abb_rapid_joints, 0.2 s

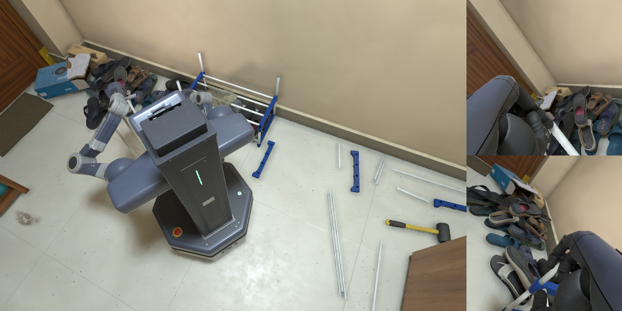R joints -24 16 41 106 22 -71 -36, 540 -200 350, 33 11 -94, 90 27 35, 18, tips 17 24 106, 17 70 108, 7 43 74, -10 40 66, -22 39 59. L joints 31 76 -65 108 25 -81 60, 577 71 577, 49 -12 -86, -87 3 -50, 0, tips 21 -44 80, 17 -50 125, 6 -43 74, -10 -41 66, -22 -38 60. Torso joints 19. Base. Camera -518 56 1586, 43 -22 -88, -54 -84 -5
T_ROB_R: MoveAbsJ [-24.2,16.4,41.4,105.6,21.9,-71.0,-35.7], vmax, fine, tool0;
T_ROB_R: g_MoveTo 17.9;
T_ROB_R: Set_thumb [16.9,23.8,106.4];
T_ROB_R: Set_index [17.0,70.0,107.5];
T_ROB_R: Set_middle [6.6,43.4,74.4];
T_ROB_R: Set_ring [-10.3,40.2,66.1];
T_ROB_R: Set_little [-21.6,39.5,59.4];
T_ROB_L: MoveAbsJ [30.6,75.6,-65.4,107.9,24.9,-80.8,60.4], vmax, fine, tool0;
T_ROB_L: g_MoveTo 0.0;
T_ROB_L: Set_thumb [20.8,-43.9,80.3];
T_ROB_L: Set_index [16.7,-50.5,125.3];
T_ROB_L: Set_middle [6.1,-43.4,74.3];
T_ROB_L: Set_ring [-10.2,-40.5,66.3];
T_ROB_L: Set_little [-22.3,-38.5,59.6];
Set_torso [18.9];
Set_base [0.0,0.0,0.0];

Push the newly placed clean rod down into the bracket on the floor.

T_ROB_R: MoveAbsJ [-24.1,16.7,41.4,105.4,21.7,-71.2,-35.7], vmax, fine, tool0;
T_ROB_R: g_MoveTo 18.0;
T_ROB_R: Set_thumb [16.9,23.7,106.4];
T_ROB_R: Set_index [16.7,70.7,107.3];
T_ROB_R: Set_middle [6.6,43.7,74.0];
T_ROB_R: Set_ring [-10.3,40.1,66.0];
T_ROB_R: Set_little [-20.9,39.6,58.9];
T_ROB_L: MoveAbsJ [30.5,73.9,-67.4,106.4,25.6,-80.3,60.3], vmax, fine, tool0;
T_ROB_L: Set_thumb [21.3,-44.3,80.5];
T_ROB_L: Set_index [22.5,-25.2,112.5];
T_ROB_L: Set_middle [6.1,-43.2,75.1];
T_ROB_L: Set_ring [-10.3,-40.5,66.2];
T_ROB_L: Set_little [-21.4,-38.9,60.2];
Set_torso [17.3];
Set_base [-0.1,0.1,0.0];
